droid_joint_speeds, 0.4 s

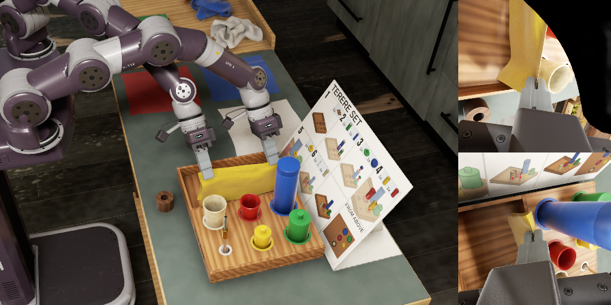R joints -3 68 -3 65 -40 46 27, 637 -260 140, 18 -45 -87, 2 -89 46, 2. L joints -42 42 50 39 48 25 6, 457 -269 138, 15 -57 -81, 2 -82 57, 2. Torso joints 716. Base. Camera 226 -1248 1158, 21 70 -68, 96 -26 2

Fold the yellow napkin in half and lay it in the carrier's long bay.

[0.06, 0.09, 0.02, -0.07, -0.03, -0.06, 0.00, 1.00, -0.04, 0.23, -0.12, -0.11, -0.02, -0.02, 0.05, 1.00, 0.000, 0.000, 0.000, 0.000]
